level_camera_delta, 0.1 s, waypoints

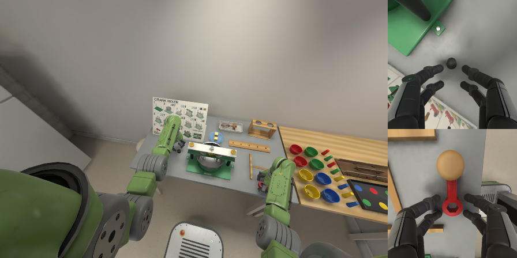R 418 821 264, 0 100 0, -24 0 -97, 44, tips 18 -30 146, 18 30 146, -18 30 146, -18 -30 147. L -121 784 517, 0 100 0, -85 0 -53, 34, tips 19 25 146, 18 -25 147, -18 -25 147, -18 25 147. Base. Camera 836, 0 75 66, 100 0 0

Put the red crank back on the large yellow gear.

R501500500500499500477t500512500i500488500m500487500r500513500 L500500501500502500499t500499499i500500500m500500500r500500500 B500500500
